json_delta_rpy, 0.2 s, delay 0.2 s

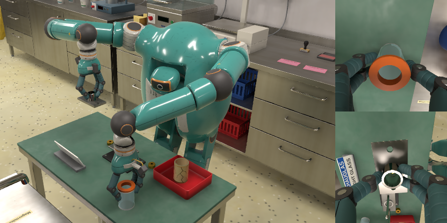R 357 -192 192, 0 0 -100, -98 18 0, 23, tips 0 -20 145, 12 20 146, -12 19 146. L 595 164 54, 0 0 -100, 98 -18 0, 42, tips 0 30 145, 12 -29 147, -12 -30 146. Base. Camera 1246 704 763, -75 -47 -46, -54 84 3

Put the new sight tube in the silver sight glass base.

{"right": {"grip": 0.07}, "left": {"position": {"x": -5.2, "y": -4.8, "z": 20.0}, "grip": 0.20, "index": {"index_x": 0.0, "index_y": 1.2, "index_z": 0.0}, "middle": {"middle_x": 0.0, "middle_y": 1.1, "middle_z": -0.1}}}
